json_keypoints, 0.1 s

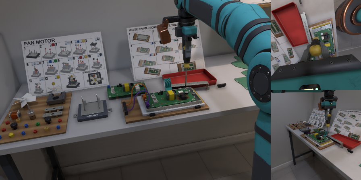R 688 122 224, 0 -3 -100, -99 -17 0, 31. Camera -210 266 566, 86 9 -50, 5 -100 -8
{"arm": {"points": [687.8, 125.9, 343.8, 713.3, 126.7, 223.8, 663.1, 118.2, 223.9]}}

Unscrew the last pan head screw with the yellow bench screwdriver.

{"arm": {"points": [691.1, 125.3, 343.5, 699.1, 117.7, 223.6, 680.6, 126.1, 223.5]}}
